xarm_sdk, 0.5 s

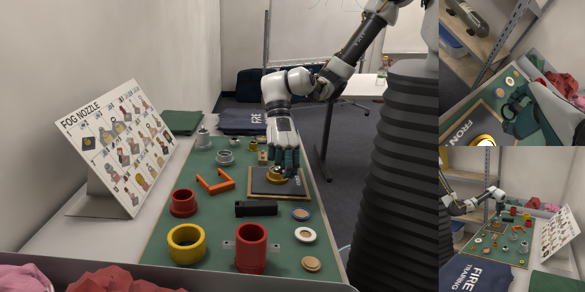R 461 -293 106, 1 -1 -100, 76 66 0, 35, tips 15 21 124, 24 71 125, 6 71 125, -10 41 64, -21 39 58. Base. Camera 1108 -14 490, -72 -55 -42, -60 80 -2
arm.set_servo_cartesian([461.4, -292.5, 105.6, 179.9, 0.8, 131.0])
arm.set_gripper_position(306)
arm.move_thumb(14.9, 21.3, 123.9)
arm.move_index(23.5, 71.1, 125.3)
arm.move_middle(6.4, 70.7, 125.0)
arm.move_ring(-9.5, 40.9, 64.3)
arm.move_little(-20.9, 39.3, 58.2)
base.move(0.0, 0.0, 0.0)

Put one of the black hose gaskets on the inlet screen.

arm.set_servo_cartesian([400.7, -342.0, 95.0, 179.8, 0.1, 149.6])
arm.set_gripper_position(297)
arm.move_thumb(14.8, 21.9, 123.5)
arm.move_index(23.1, 70.6, 125.0)
arm.move_middle(6.4, 70.4, 124.9)
arm.move_ring(-9.6, 41.0, 63.4)
arm.move_little(-20.6, 39.3, 58.3)
